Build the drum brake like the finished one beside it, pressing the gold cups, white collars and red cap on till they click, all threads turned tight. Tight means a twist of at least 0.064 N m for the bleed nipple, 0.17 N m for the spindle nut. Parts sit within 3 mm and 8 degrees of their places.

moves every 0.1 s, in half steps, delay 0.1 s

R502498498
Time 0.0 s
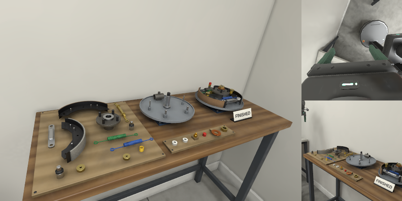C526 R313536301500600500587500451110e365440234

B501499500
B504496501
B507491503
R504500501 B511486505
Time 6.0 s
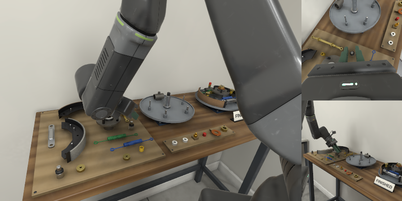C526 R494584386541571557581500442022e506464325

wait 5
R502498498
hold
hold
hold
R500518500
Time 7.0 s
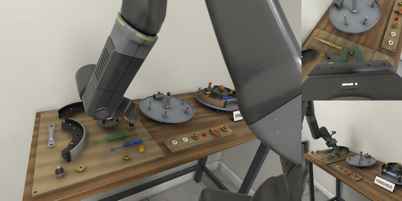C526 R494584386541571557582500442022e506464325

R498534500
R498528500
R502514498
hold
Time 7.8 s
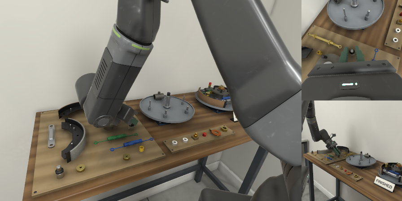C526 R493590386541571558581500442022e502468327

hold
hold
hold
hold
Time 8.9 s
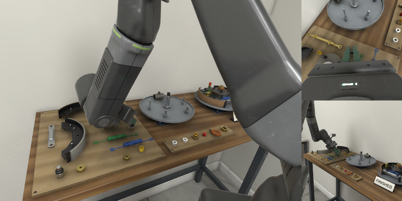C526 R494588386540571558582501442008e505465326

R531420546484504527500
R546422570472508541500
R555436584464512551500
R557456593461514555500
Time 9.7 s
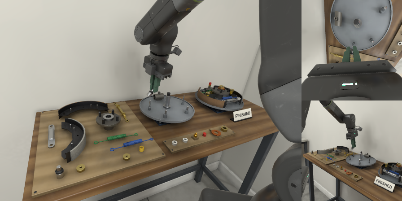C526 R514569419487598512563517424008e544455346

R567510610443514561500
R564524605444514555500
R554548586451510544500
R540568560464508533500
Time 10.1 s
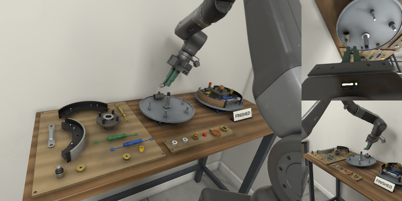C526 R529573443447582477549507413008e560482379

R520574529479504518500
R506564508492502506500
R500542500
R500522498
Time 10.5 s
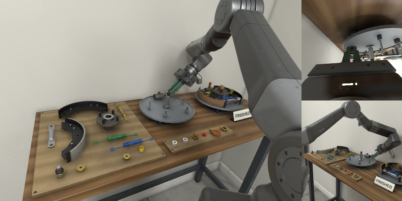C526 R533588450437571468546501411008e563497389

R500508498
R500502498498500500500
hold
hold
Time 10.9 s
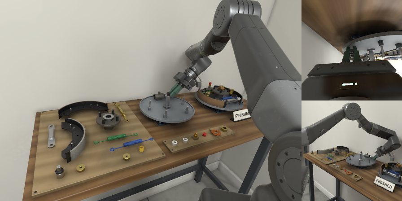C526 R533590450437570467546500411008e563498389

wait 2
R501498496500500500500
R497498493
R492498492
R490498491
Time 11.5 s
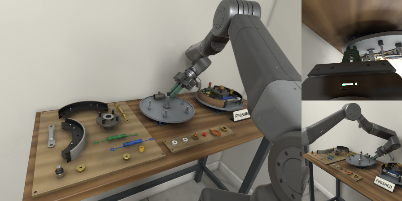C526 R532590449437570467546500411008e563498389

R492498492
R491498494
R489498493
R488500491500500502500
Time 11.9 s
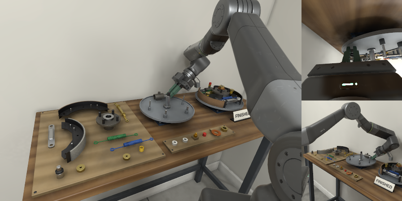C526 R531589448437571467546500411008e562497388

R484500490
R482502490
R482500490
R480500489
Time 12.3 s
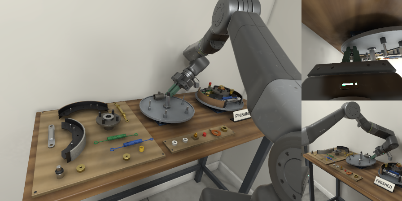C526 R530590448437570467546500411008e561496388

R476502486
R476502486
R478502487
R482502490
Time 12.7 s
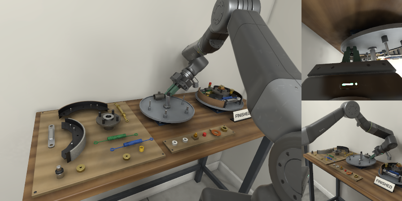C526 R528590446437571468545500411008e560495387

hold
hold
R493500496
R500500498500500502512
R500500500
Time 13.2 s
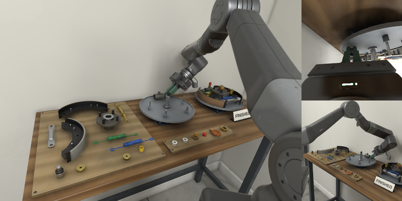C526 R528590446437570468546500411008e560495387

R498500500500500500500
hold
hold
R500498498
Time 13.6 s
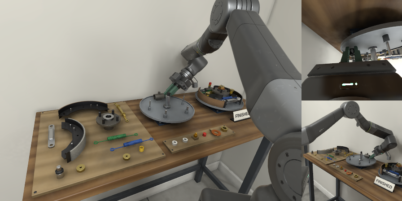C526 R527590447437570467546500411020e560496388

hold
hold
hold
hold
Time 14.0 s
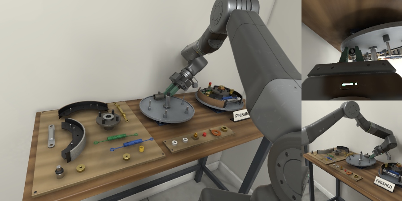C526 R527590447437570468546500411020e560495388

R500486498
R497470493502500500500
R485442476509498496500
R472422453516496491500
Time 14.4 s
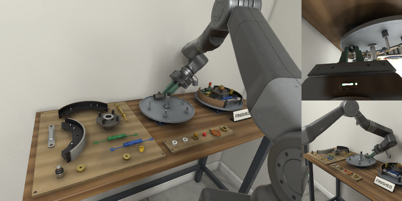C526 R525581443439573470546503411020e559489384

R454432422526492485500
R441460398535490479500
R432482386541490474500
R431494382541488474500
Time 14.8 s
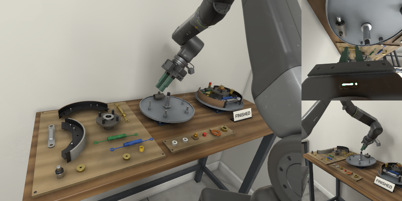C526 R513573424451586486553516417020e550464360

R431498382539488472500
R431500382537488472500
R431498382537486472500
R433498382536486469500
